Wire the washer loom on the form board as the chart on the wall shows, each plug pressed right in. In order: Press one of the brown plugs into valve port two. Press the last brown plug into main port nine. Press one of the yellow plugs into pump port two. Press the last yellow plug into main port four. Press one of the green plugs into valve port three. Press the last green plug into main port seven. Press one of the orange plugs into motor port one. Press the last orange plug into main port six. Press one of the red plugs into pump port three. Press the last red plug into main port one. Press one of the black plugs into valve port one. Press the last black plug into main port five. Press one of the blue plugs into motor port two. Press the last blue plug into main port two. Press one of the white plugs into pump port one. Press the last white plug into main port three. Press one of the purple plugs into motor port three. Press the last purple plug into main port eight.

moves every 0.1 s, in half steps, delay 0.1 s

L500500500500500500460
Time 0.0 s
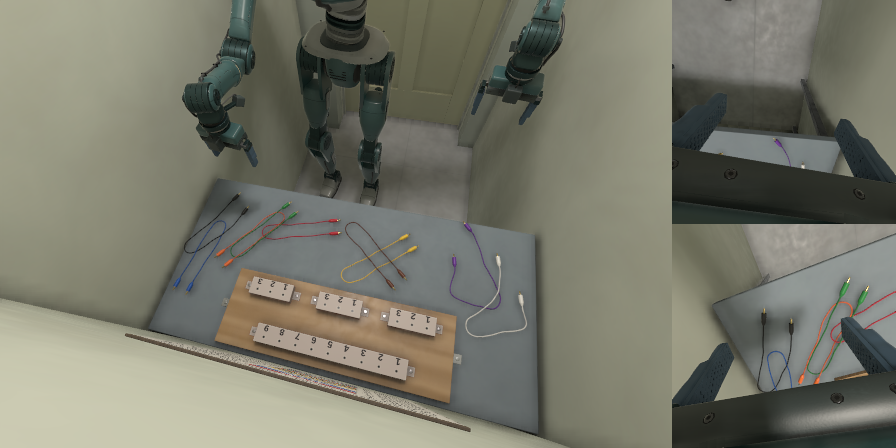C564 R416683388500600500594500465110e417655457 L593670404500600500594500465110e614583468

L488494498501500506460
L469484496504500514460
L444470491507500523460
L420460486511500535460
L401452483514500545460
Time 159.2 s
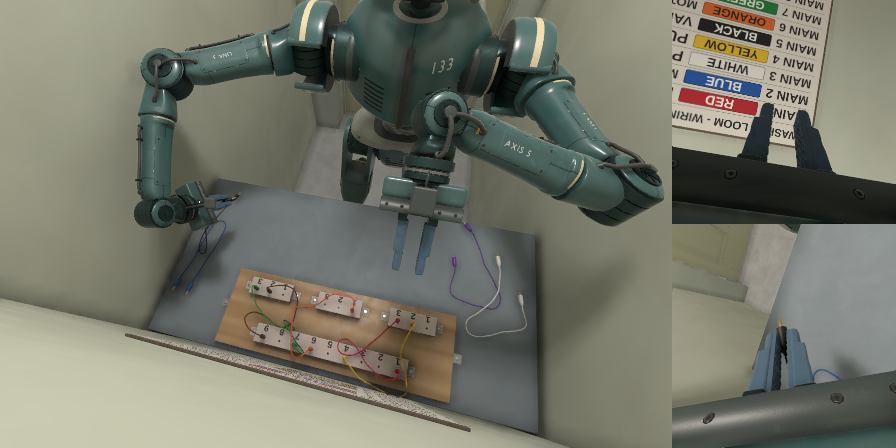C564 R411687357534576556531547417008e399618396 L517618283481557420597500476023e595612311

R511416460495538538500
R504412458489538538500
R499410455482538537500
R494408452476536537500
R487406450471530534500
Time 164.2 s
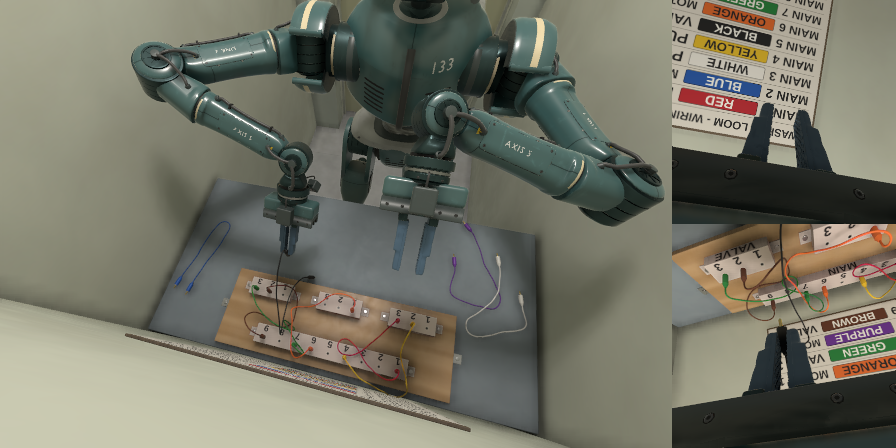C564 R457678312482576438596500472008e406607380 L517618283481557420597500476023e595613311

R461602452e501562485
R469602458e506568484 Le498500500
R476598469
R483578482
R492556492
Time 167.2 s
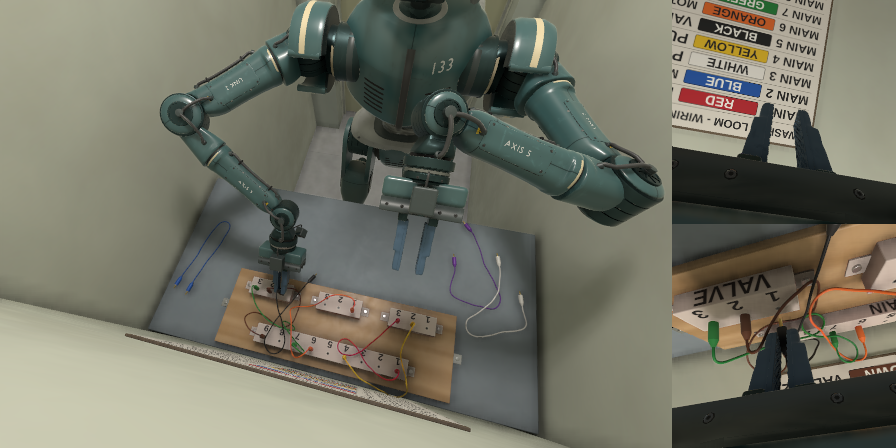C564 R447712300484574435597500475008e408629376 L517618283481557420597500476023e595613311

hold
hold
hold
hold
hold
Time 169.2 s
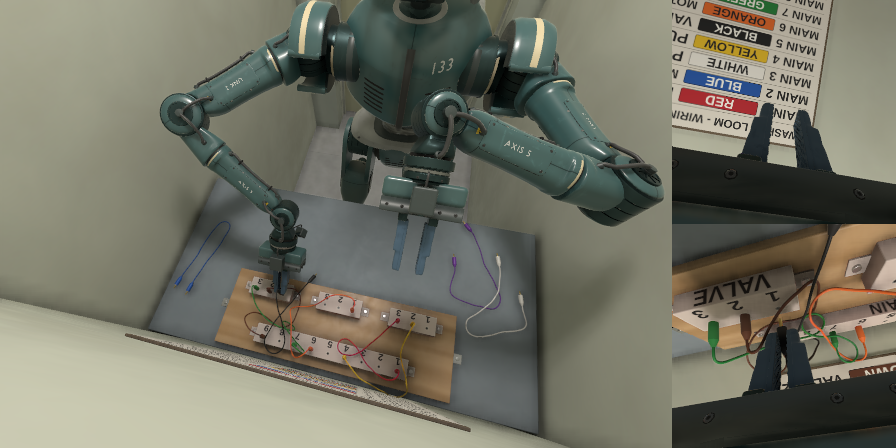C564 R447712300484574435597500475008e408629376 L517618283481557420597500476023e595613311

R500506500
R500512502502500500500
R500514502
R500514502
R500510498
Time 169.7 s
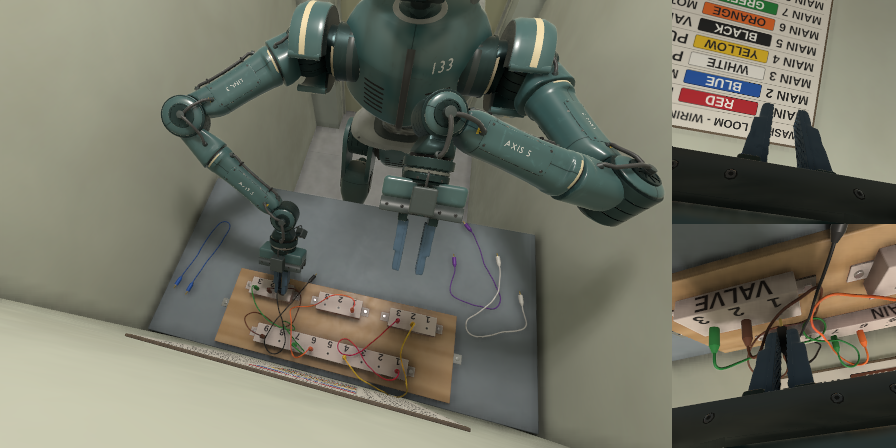C564 R447714300484575436597500475008e408630375 L517618283481557420597500476023e595613311

R499506496
R500506498
R500512500502500500500
R499518502e504500493
R499522504504500499500e504500493
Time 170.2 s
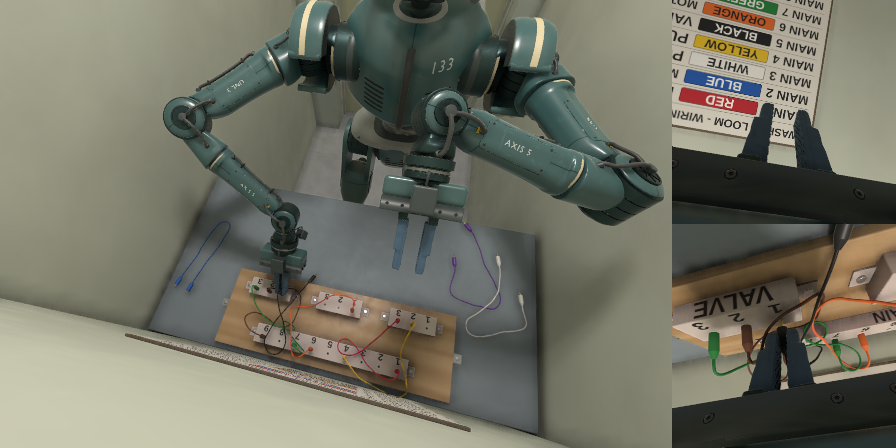C564 R447715300483575436597500475008e408631375 L517618284481557420597500476023e595612311

R499520504e503502495
Re501504498
hold
hold
R497524505506500499500
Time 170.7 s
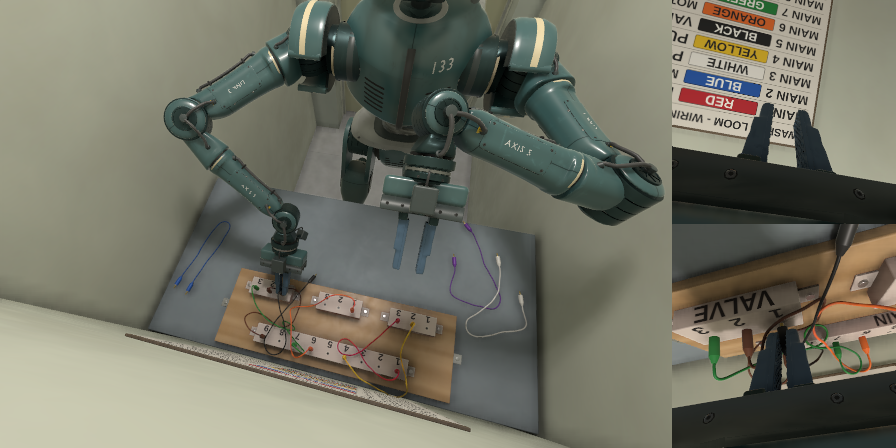C564 R447716300483575435597500475007e409631374 L517618284481557420597500476023e595613311

R498532507508500498500
R496540509510500498500
R497546511512500497500
R497548513
R497548513514500497500
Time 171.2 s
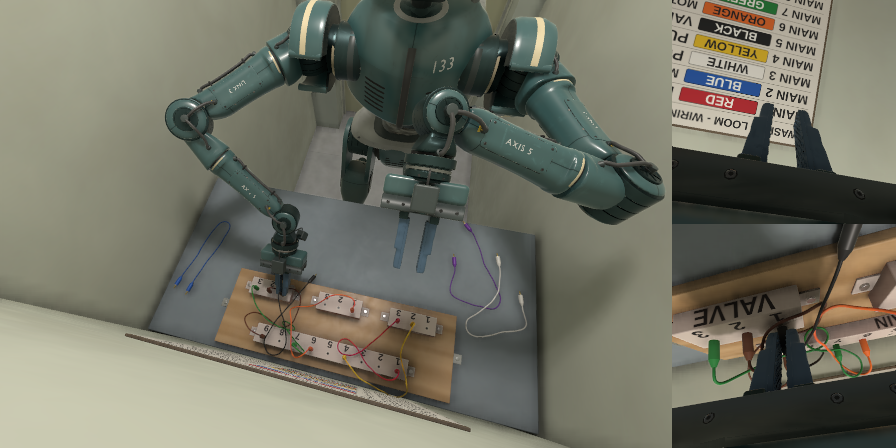C564 R447717300484575436597500476007e409632374 L517618284480557420597500476023e595613311

hold
hold
R497536511510500498500
R498526507508500498500
R499516504506500499500
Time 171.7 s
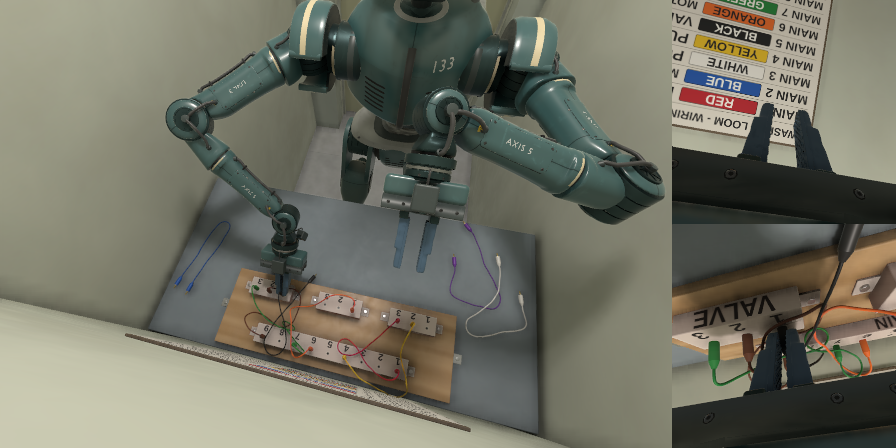C564 R447718300484575435597500476007e409632374 L517618284480557420597500476023e595613311

R498508500502500500500
R500502498
R500496498500500500500
hold
hold
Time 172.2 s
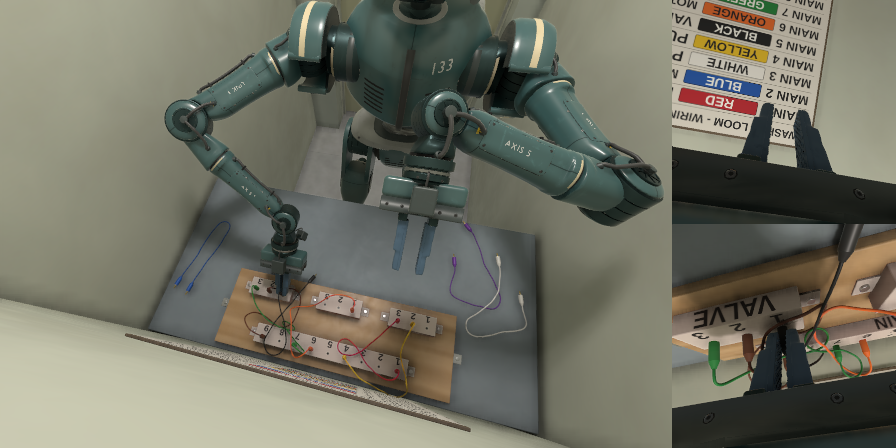C564 R447718300484575436597500476007e408632375 L517618283481557420597500476023e595613311

hold
R500500500500500500500
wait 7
R500500500500500500515
hold
hold
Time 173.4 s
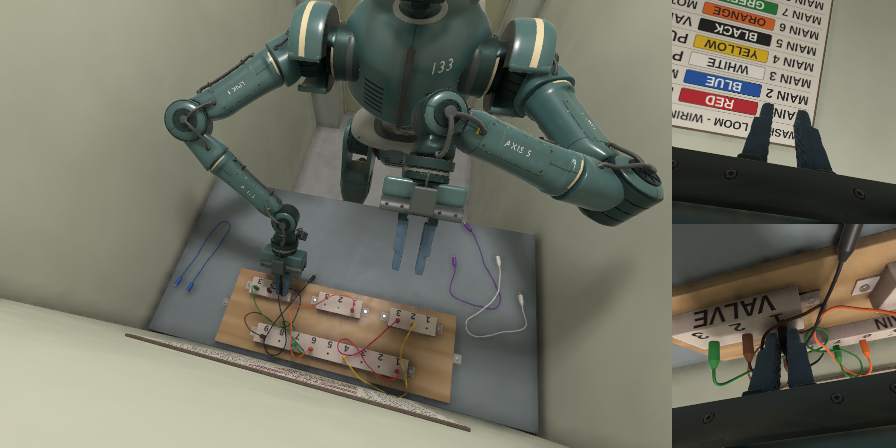C564 R447717300484575436597500476013e408632375 L517618283481557420597500476023e595613311

hold
R501498504
R503480512498500500500
R505460521498502500500
R515438535500506494500
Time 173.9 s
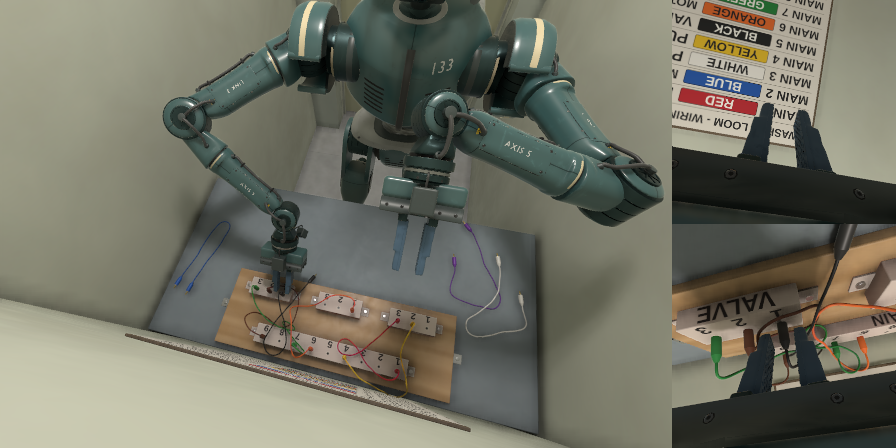C564 R447715302484574435597500476022e408632376 L517618283481557420597500476023e595613311

R525422543507512486510e482458527
R538418536519518479500e493446506
R550432527533522473500
R554476518543518473500
R550518512549514473500
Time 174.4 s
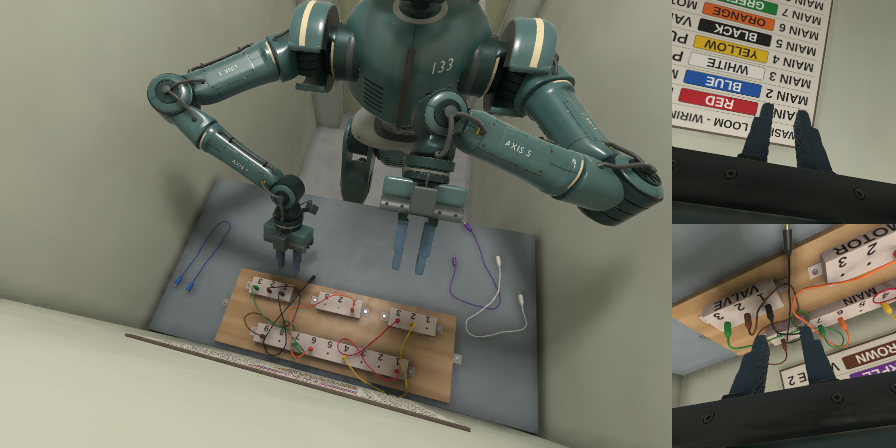C564 R456696311489586451592489461032e405621379 L517618283481557420597500476023e595613311

R539542507552510477500
R528548503552506479500
R517548504552504479500
R513546503553504481500
R509544504549502482500
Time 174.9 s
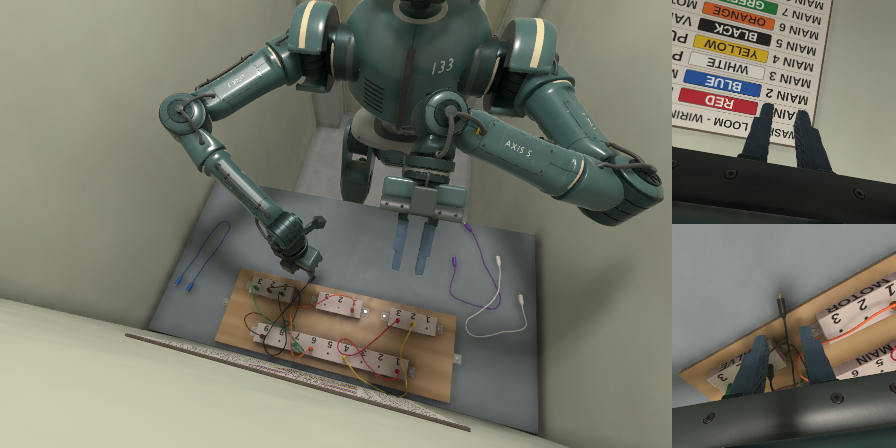C564 R464706312504600492587493451032e413623367 L517618283481557420597500476023e595613311

R507542502543500483500e540538461
R502534501534500487500e534532471
R500526502525500492500e528526479
R500514500511500495500
hold
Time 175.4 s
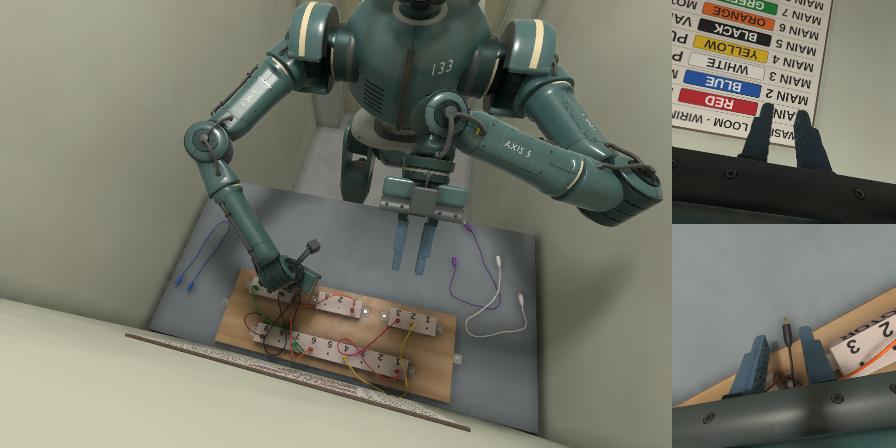C564 R466716313518594529586500449032e423632357 L517618283481557420597500476023e595613311

hold
hold
R500510500500498494484
R500520500502496485500
R500530500502496477500
R502534500501494471500
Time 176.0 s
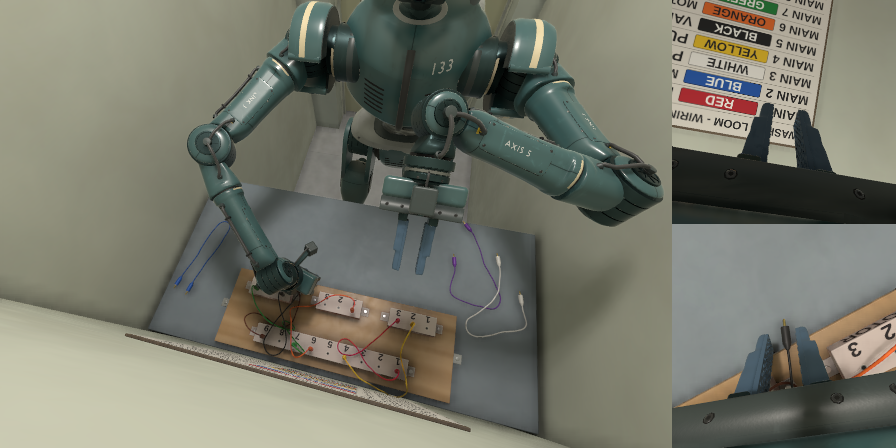C564 R466719313522593530586496450020e423635357 L517618283481557420597500476023e595613311

R500532502501496481500
R500526500
R502516500
hold
R500502500500500500500
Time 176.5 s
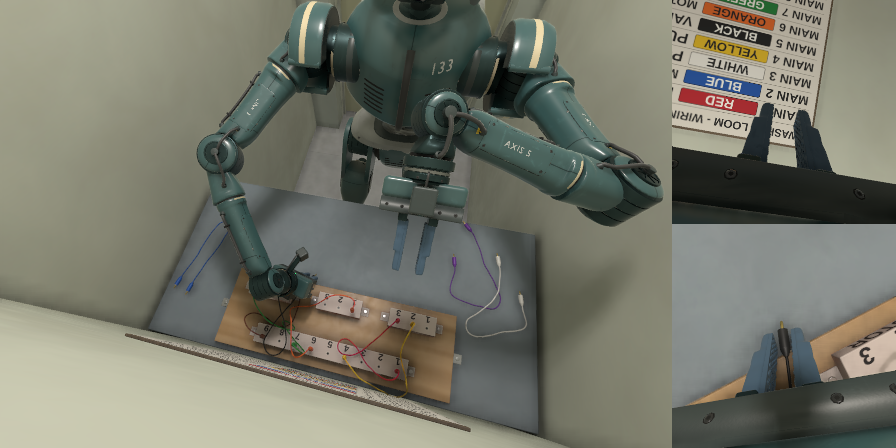C564 R466726313534588532586484452016e425642358 L517618283481557420597500476023e595613311

hold
R500500500500500500484
hold
hold
hold
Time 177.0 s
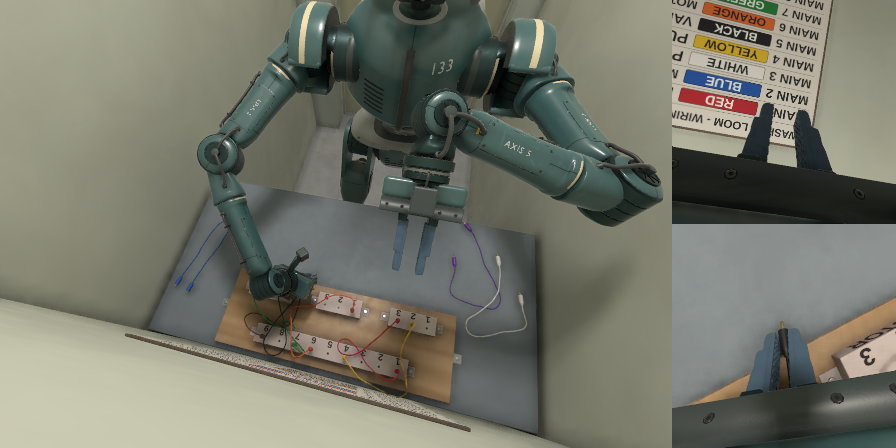C564 R466726313534588532586484452010e425643358 L517618283481557420597500476023e595613311

hold
hold
R501482496
R502460491496500501500
R504434484487498505500e479452505
R507416478478496510500e473436509
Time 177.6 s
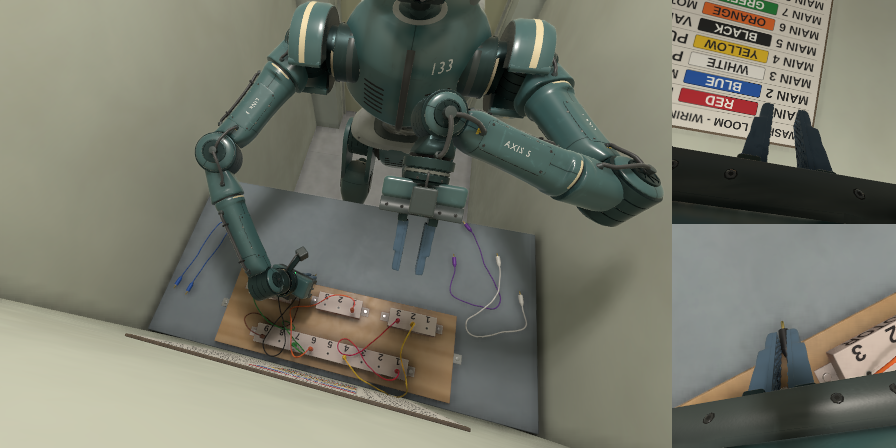C564 R466722312534589531586484452008e424640358 L517618283481557420597500476023e595613311

R508404467468496514500e474430511
R512402456463496517500e480432511
R516410438460494520500e497436497
R518420423456494523500
R521440410454494524500
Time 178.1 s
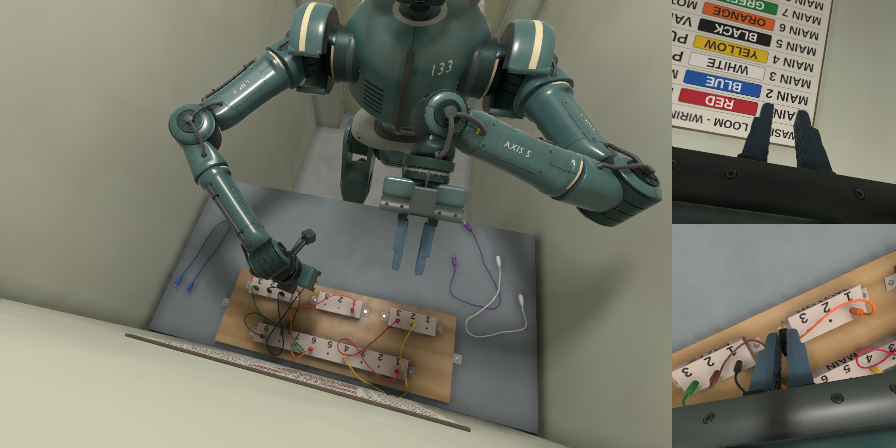C564 R469698301520598504590484461008e419623360 L517618283481557420597500476023e595613311

R525460401452494524500
R525482393455494526500
R524500391455494526500e561496454
R521536404459496525500
R516568424461496524500
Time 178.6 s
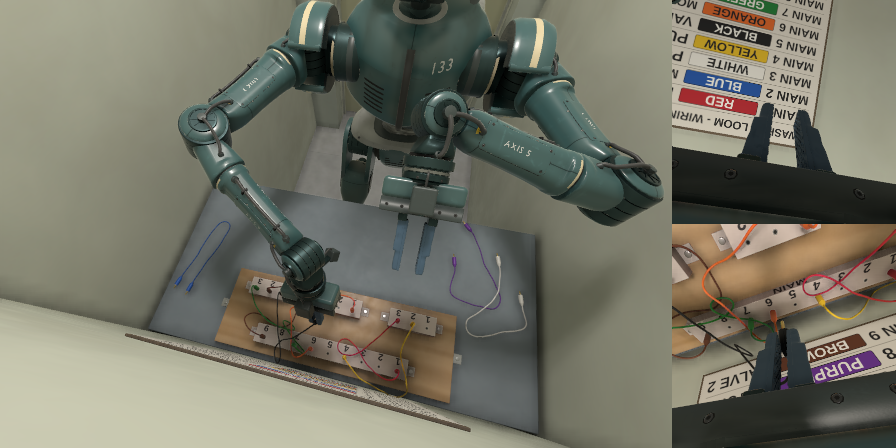C564 R475689275498593464595491472008e430617351 L517618283481557420597500476023e595613311

R511588452468496520500
R506590474475496515500
R500576490484498510500e523548492
R498556499e519532493
R498530500
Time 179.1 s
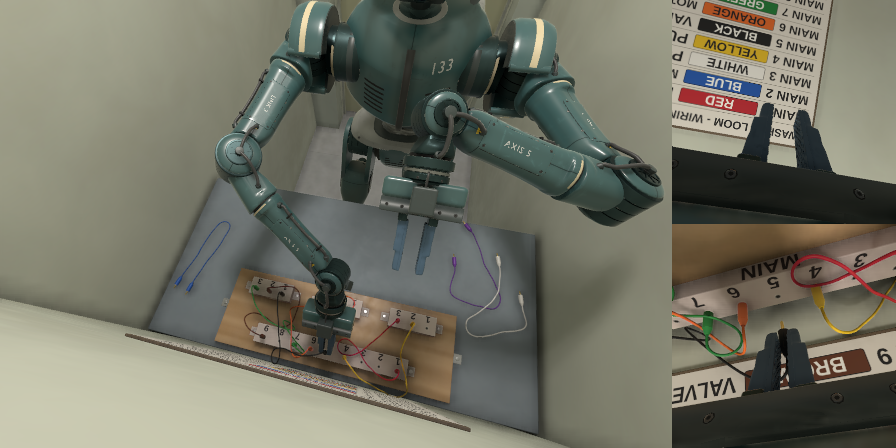C564 R478709263486579441597500476009e441629344 L517618283481557420597500476023e595613311

hold
hold
hold
hold
R501506504
R503512505
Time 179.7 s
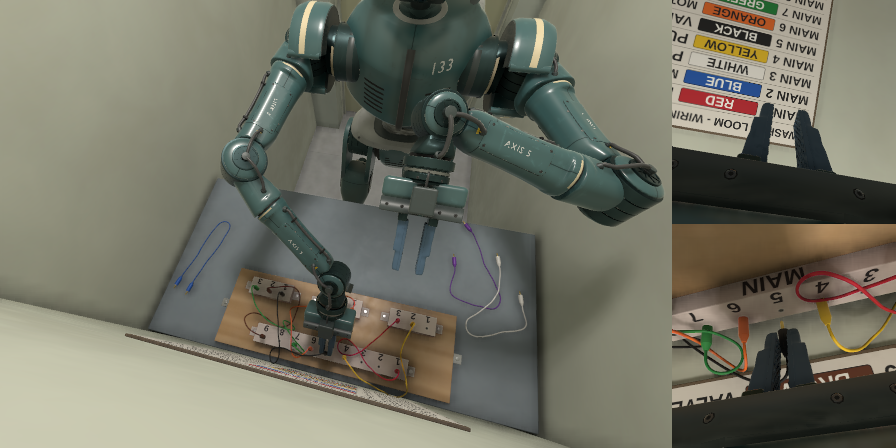C564 R478712263485579440597500476009e443631344 L517618283481557420597500476023e595613311

R503514505
R500514502
R497510495
R498508490
R499508496
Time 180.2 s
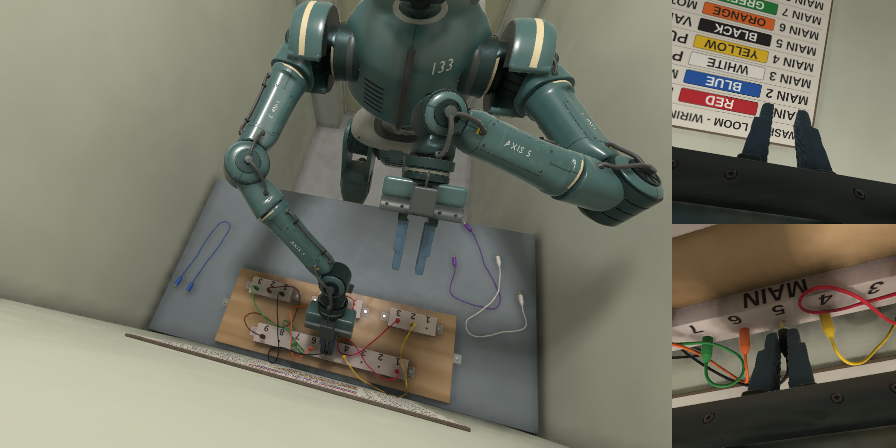C564 R478716263485579440597500476009e443633344 L517618283481557420597500476023e595613311

R498514500502500500500
R499520504
R500526506504502499500
R499522504504502501500
hold
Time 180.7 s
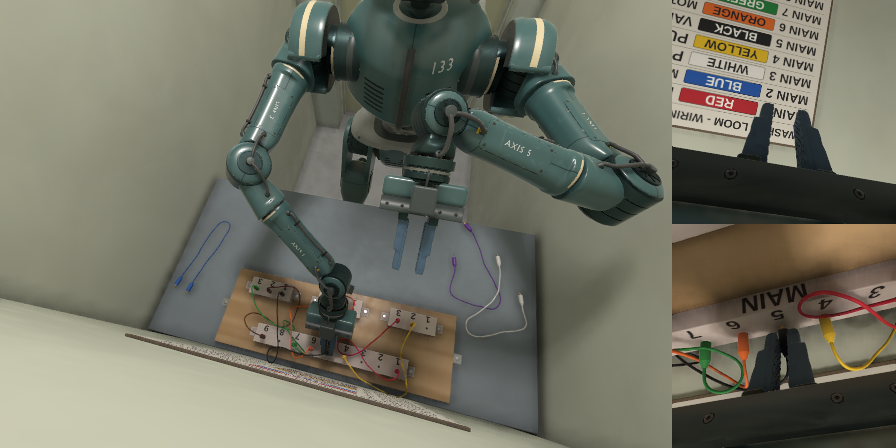C564 R478717263485579440597500476009e444635344 L517618284481557420597500476023e595613311

R497518505
hold
R497520505
R497526505506500499500
R498536507508500498500
R498544509510500500500
R496550509
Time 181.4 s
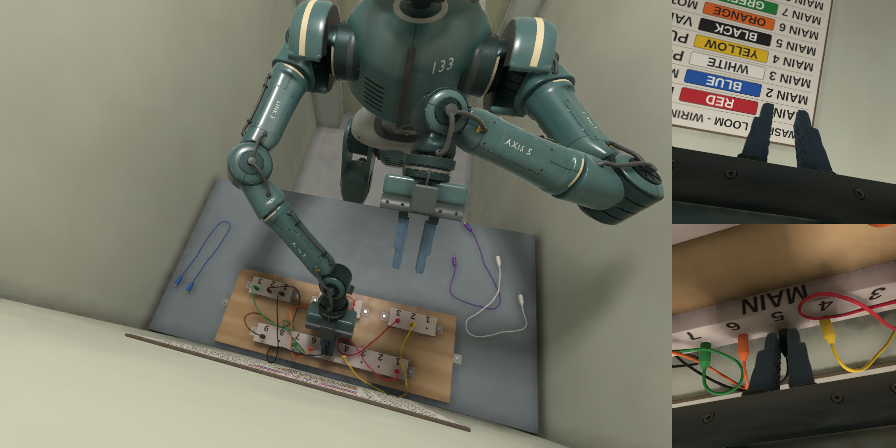C564 R478717263485579440597500476009e444635344 L517618284481557420597500476023e595613311

R497550511512500499500
R497554511
hold
hold
hold
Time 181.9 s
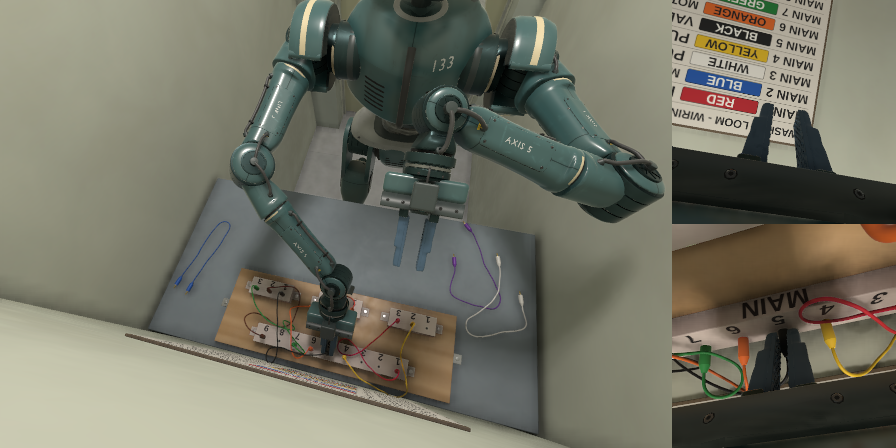C564 R478718263485579440597500476009e445636344 L517618285480557420597500476023e595613311

R496542509510500498500
R498530507508500498500e507504496
R497520505506500499500
R498510500502500500500
R498502499
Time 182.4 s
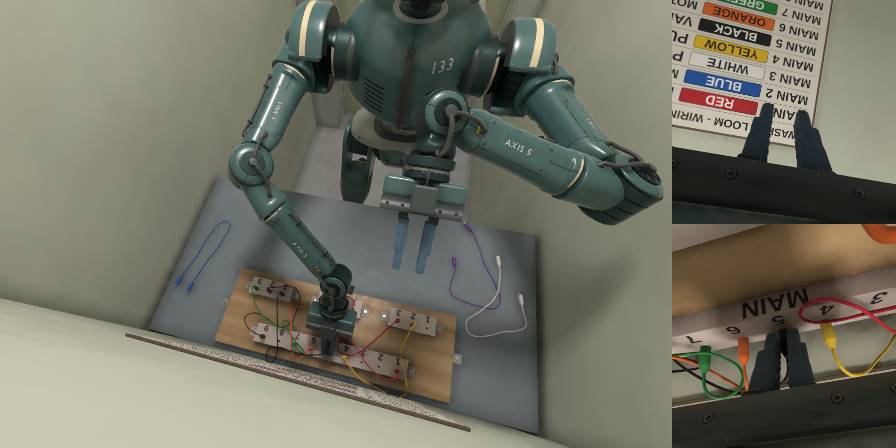C564 R478718263485579440597500476009e445635344 L517618284481557420597500476023e595613311

R500496498500500500500
hold
R500494498
hold
hold
R500500500500500500500
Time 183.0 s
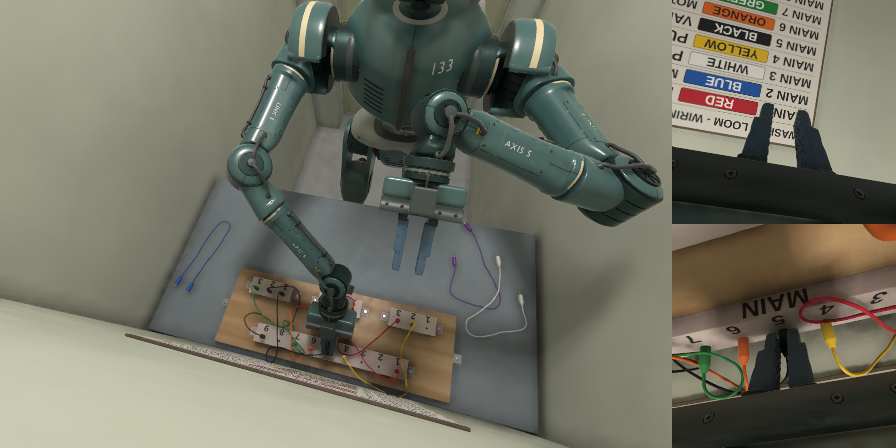C564 R478718263485579440597500476009e444635344 L517618283481557420597500476023e595613311

hold
hold
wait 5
R500500500500500500513
hold
hold
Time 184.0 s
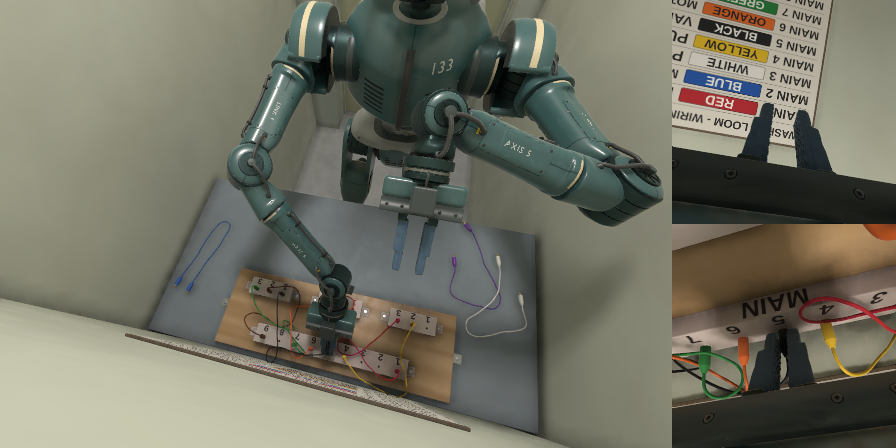C564 R478718263485579440597500476011e444635344 L517618283481557420597500476023e595613311

hold
R500498502
R501480512498500500500
R501460520498504500500
R493450531499514494500
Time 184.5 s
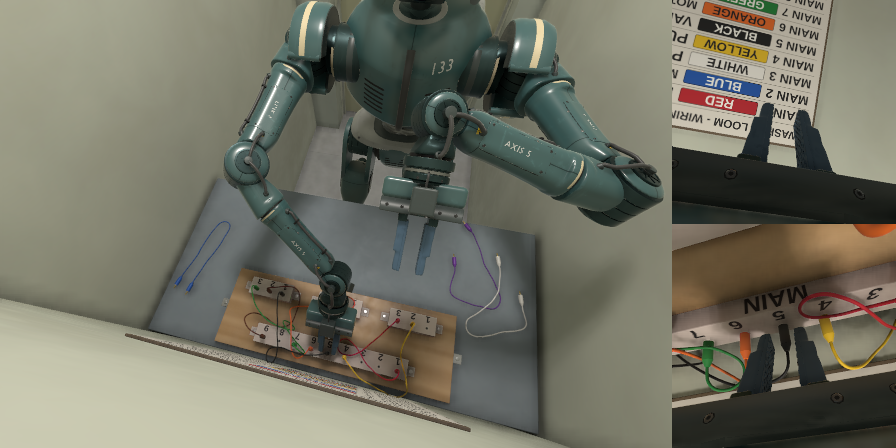C564 R478715264485578440597500476022e443634344 L517618283481557420597500476023e595613311

R484450537497528488510
R474456535496540483500e468478514
R468466529493548479500e471486515
R463474526491550480500e471496517
R461478524491550480500e473502517
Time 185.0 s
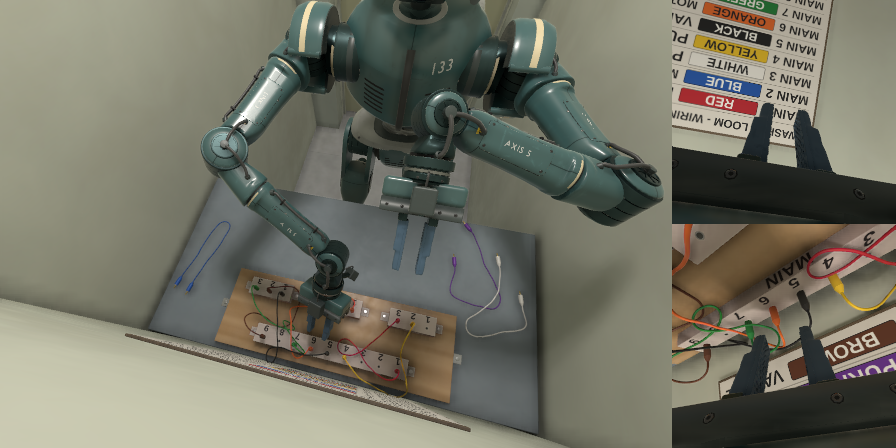C564 R472704273477578442583485446032e434628348 L517618283481557420597500476023e595613311

R458480521488552478500e477506516
R459484518486552479500e479508515
R457486519485550479500e476506518
R457488517483550480500e478508518
R456488515483550480500
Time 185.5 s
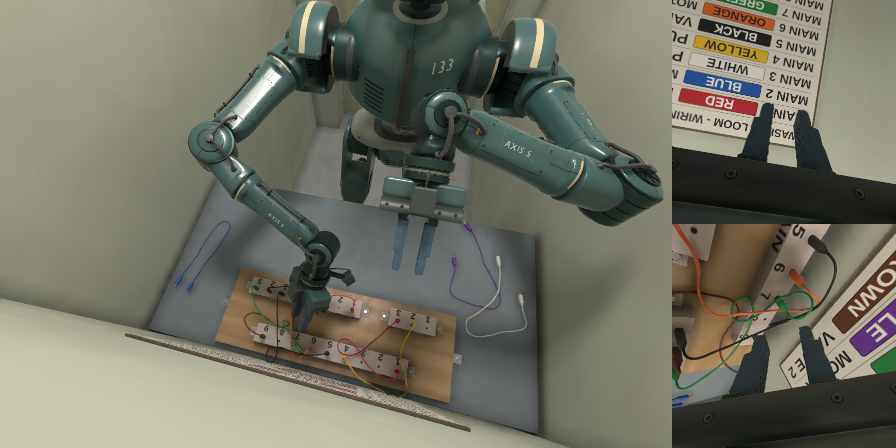C564 R461699278466577446545464419032e427629353 L517618283481557420597500476023e595613311

R456490515481548480500
R456492515479548481500
R454492514479548481500
R454492515476546479500e475532531
R454492515474546480500e475552539
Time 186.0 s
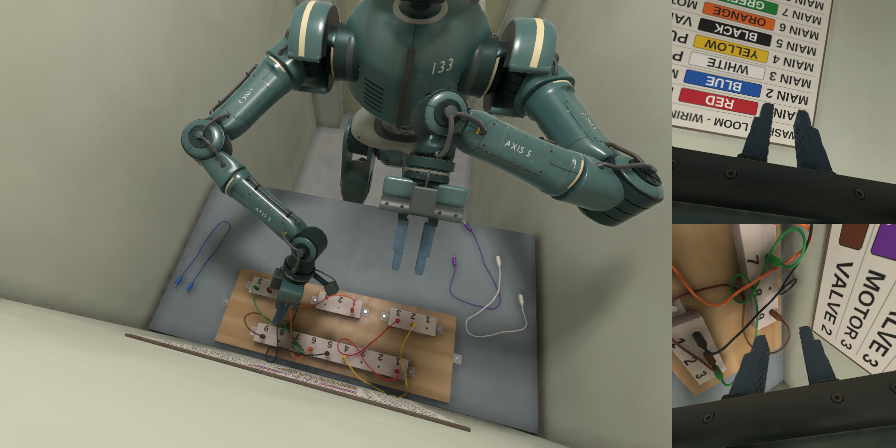C564 R449696282456575450498443418032e421633359 L517618283481557420597500476023e595613311

R452494516474546480500e482566542
R450496514474544480500e485570547
R452496516474542480500e495584553
R450498516472542478500e509604560
R447498517470540479500e524610562
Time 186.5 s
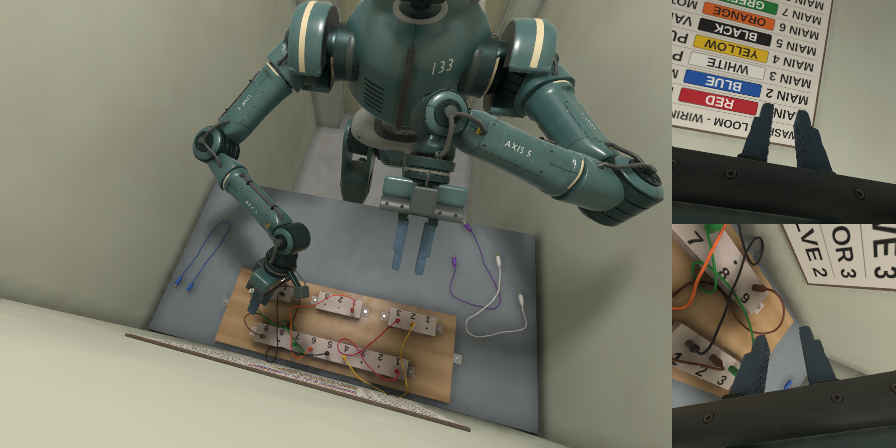C564 R437694287451572451455431443032e417650371 L517618283481557420597500476023e595613311

R445500518470540479500e538606561
R441500519469540477500e549598558
R439502521467540475500e559588553
R435506522467538475500e563576548
R432508523467536473500e566566541
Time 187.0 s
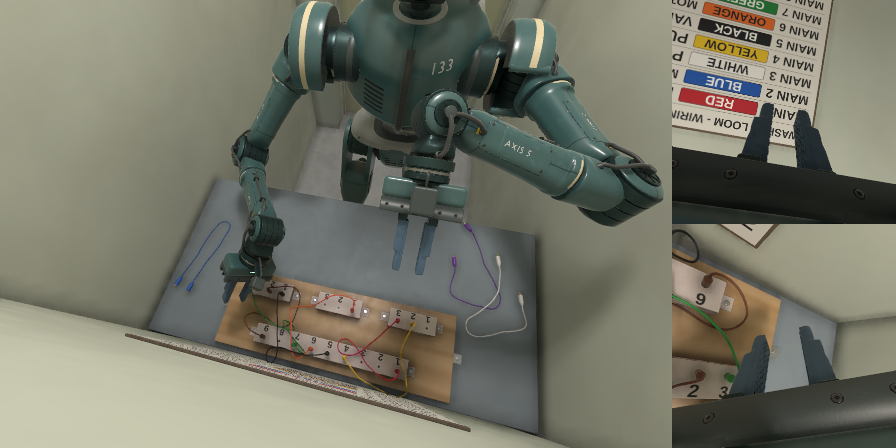C564 R421695292448570450426435486032e427677387 L517618283481557420597500476023e595613311

R426512527468534471500e563554536
R421516530467532467500e559544531
R411520532467530465500e557536523
R406526536466526463500e558528510
R402534537470520464500e554518493
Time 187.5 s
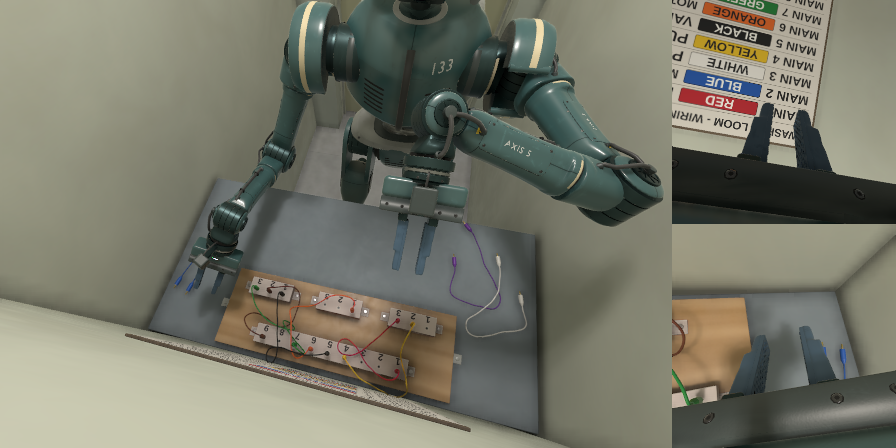C564 R399699300454569444411462526032e443691396 L517618283481557420597500476023e595613311

R402542537473514466500e541508475
R413552532478506468500e515500478
R429560528481502474500e486494495
R453554518487500483500
R477544508491500490500
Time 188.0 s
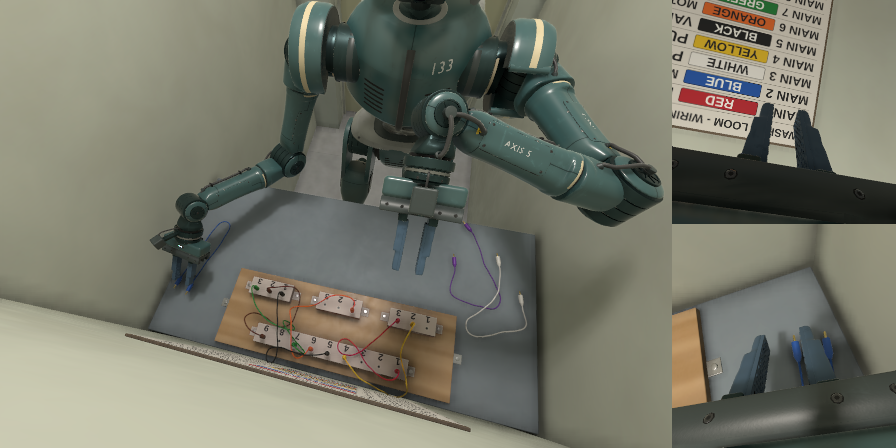C564 R377713309469568433408496538032e450693393 L517618283481557420597500476023e595613311

R494524501
R498508500
hold
hold
R501508498500498500487
R501520498
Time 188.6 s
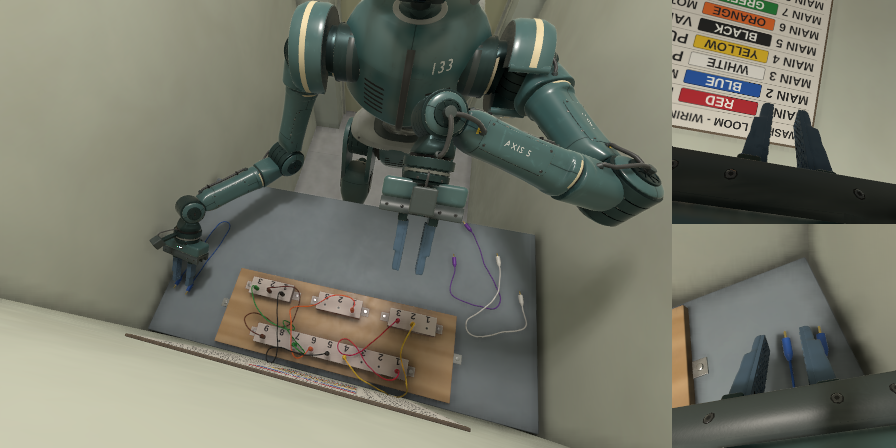C564 R375717309471567431408500538032e449692394 L517618283481557420597500476023e595613311

R500532498
R500538498
R500534500
R500526500
R500518500
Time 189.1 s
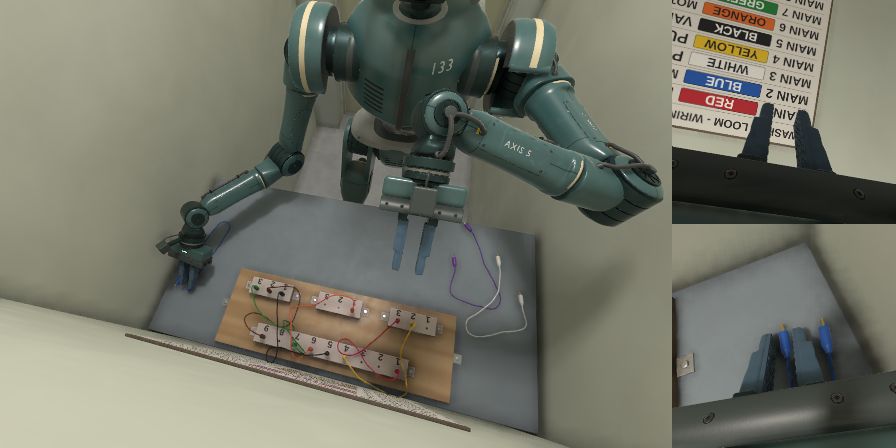C564 R375724309472567431407500537019e449692394 L517618283481557420597500476023e595613311

R502512500
hold
R500504500502500500481
hold
hold
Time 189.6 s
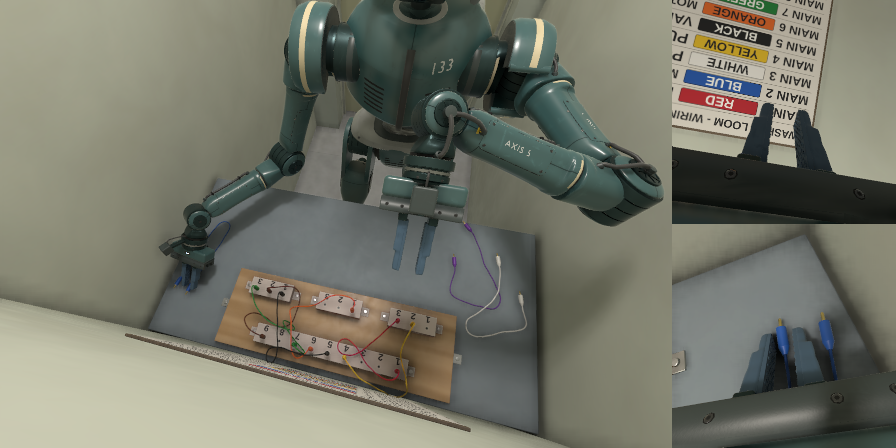C564 R375728309472567431407500537018e449692394 L517618283481557420597500476023e595613311

hold
R500504500
hold
hold
R512488507500498500500
R529470516500492498500
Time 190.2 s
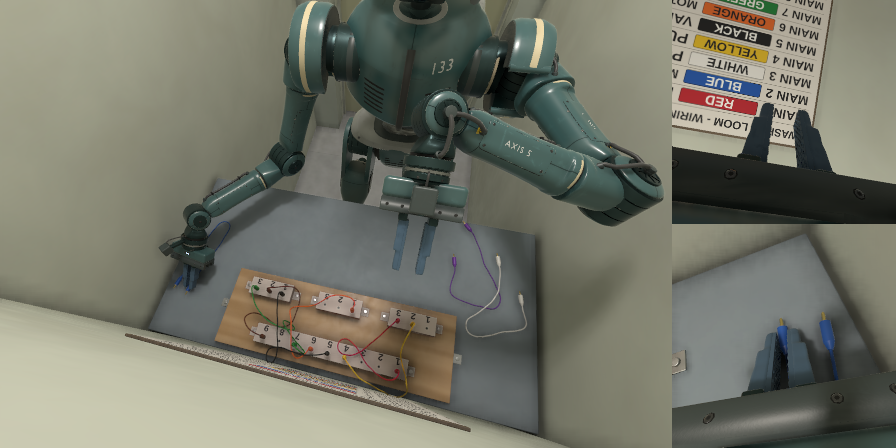C564 R376728309472567431407500537009e449692394 L517618283481557420597500476023e595613311

R545444524500478498500
R559428531498460499500e486506551
R568418535494448500500e475502558
R573414536490442500500
R571414536486442503500
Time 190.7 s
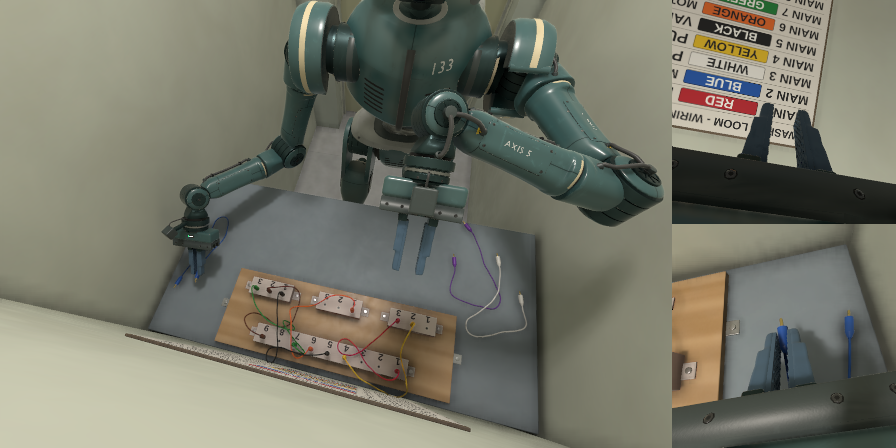C564 R388713315491566425401501513009e449694404 L517618283481557420597500476023e595613311

R568418535481444507500
R566420535476446510500
R564420536472448513500
R562422534471450515500
R562424534467452518500
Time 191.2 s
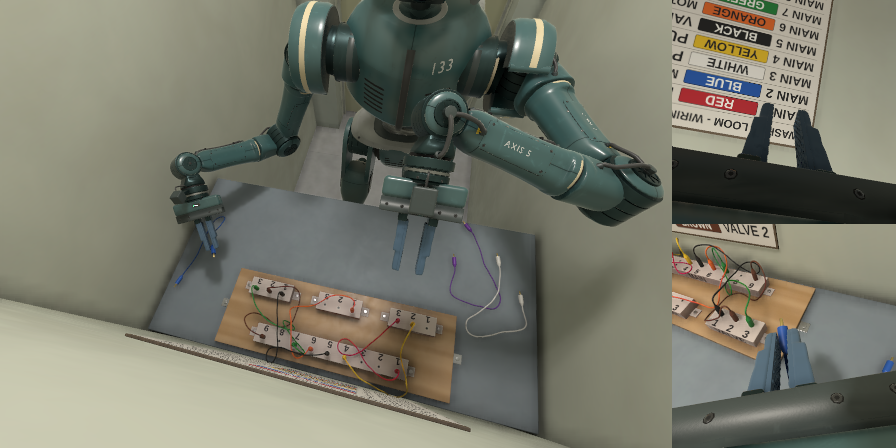C564 R407691325526552419407491464009e444694413 L517618283481557420597500476023e595613311

R562424534464456519500
R560426535462460522500
R560426533461464524500
R560426533459468527500
R560428533458470529500
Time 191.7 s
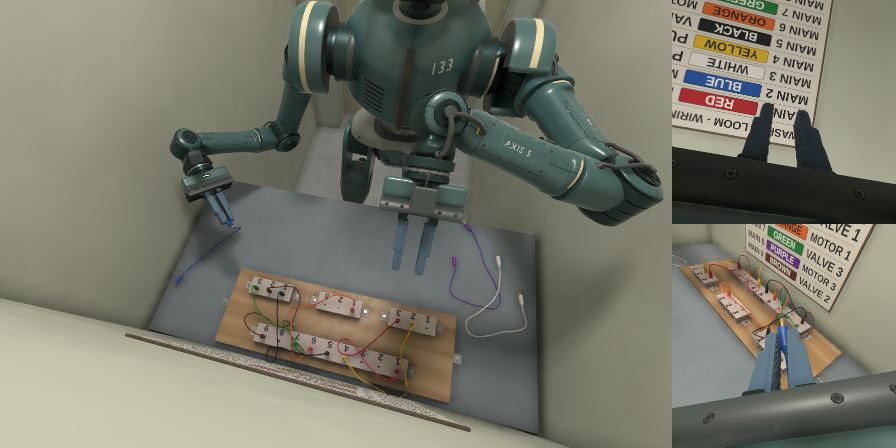C564 R423671334549534420431458441008e445694417 L517618283481557420597500476023e595613311

R558428533458472531500e502500510
R560430533459476533500e495496520
R562432532459478535500e499498511
R566436525460480537500e504502491
R572444515461482541500e507504480
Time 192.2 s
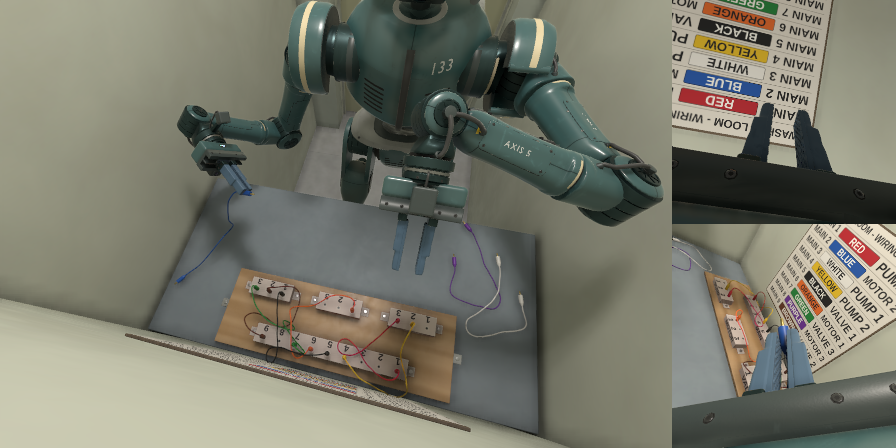C564 R439652343560520423463421451008e446694420 L517618283481557420597500476023e595613311

R580464497463484542500e517508477
R582488480465486544500e527510477
R571518462468488545500
R559542446470488547500
R547558439473488548500
